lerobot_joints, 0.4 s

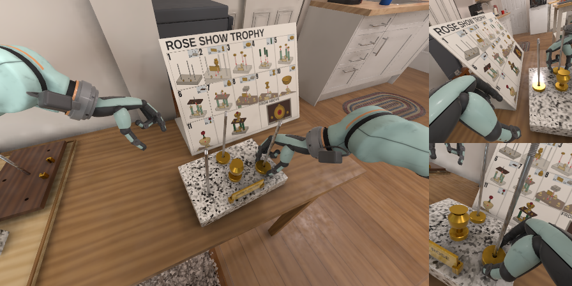R joints 81 82 -49 122 104 -53 58, 544 -123 46, -22 44 -87, 89 45 0, 20, tips 13 15 105, 13 59 106, 5 38 55. L joints 100 86 -58 115 125 -58 49, 561 133 130, -23 -44 -87, -88 48 -1, 33, tips 12 -8 104, 12 -70 106, 6 -37 62. Torso joints 46. Base. Head 0 21. Camera 317 0 371, 68 0 -74, 0 -100 0
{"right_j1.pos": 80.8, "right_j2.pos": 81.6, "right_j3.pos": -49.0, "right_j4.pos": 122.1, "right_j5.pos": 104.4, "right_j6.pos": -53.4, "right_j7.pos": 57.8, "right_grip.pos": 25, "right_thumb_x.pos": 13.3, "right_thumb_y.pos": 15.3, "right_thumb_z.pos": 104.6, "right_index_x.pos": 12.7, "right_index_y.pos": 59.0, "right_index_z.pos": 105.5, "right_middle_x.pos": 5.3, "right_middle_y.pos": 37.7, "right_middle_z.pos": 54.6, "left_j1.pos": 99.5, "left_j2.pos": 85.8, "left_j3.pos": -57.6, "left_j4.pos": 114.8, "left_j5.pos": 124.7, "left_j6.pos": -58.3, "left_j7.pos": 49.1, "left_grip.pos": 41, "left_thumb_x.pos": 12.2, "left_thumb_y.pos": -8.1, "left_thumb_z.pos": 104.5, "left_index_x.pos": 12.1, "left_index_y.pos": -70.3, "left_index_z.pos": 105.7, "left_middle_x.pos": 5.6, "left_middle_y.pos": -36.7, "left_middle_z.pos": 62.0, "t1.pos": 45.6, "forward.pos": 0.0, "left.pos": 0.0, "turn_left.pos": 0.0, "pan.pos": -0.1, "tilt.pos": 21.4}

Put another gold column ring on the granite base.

{"right_j1.pos": 81.1, "right_j2.pos": 81.8, "right_j3.pos": -48.9, "right_j4.pos": 122.2, "right_j5.pos": 104.8, "right_j6.pos": -53.7, "right_j7.pos": 58.0, "right_grip.pos": 30, "right_thumb_x.pos": 13.2, "right_thumb_y.pos": 12.3, "right_thumb_z.pos": 104.7, "right_index_x.pos": 12.8, "right_index_y.pos": 61.3, "right_index_z.pos": 105.7, "right_middle_x.pos": 5.4, "right_middle_y.pos": 37.7, "right_middle_z.pos": 54.7, "left_j1.pos": 99.6, "left_j2.pos": 85.9, "left_j3.pos": -57.5, "left_j4.pos": 114.9, "left_j5.pos": 124.7, "left_j6.pos": -58.3, "left_j7.pos": 49.2, "left_grip.pos": 41, "left_thumb_x.pos": 12.3, "left_thumb_y.pos": -8.2, "left_thumb_z.pos": 104.5, "left_index_x.pos": 12.2, "left_index_y.pos": -70.5, "left_index_z.pos": 105.8, "left_middle_x.pos": 5.6, "left_middle_y.pos": -36.7, "left_middle_z.pos": 61.6, "t1.pos": 45.5, "forward.pos": 0.0, "left.pos": 0.0, "turn_left.pos": 0.0, "pan.pos": 0.0, "tilt.pos": 21.5}
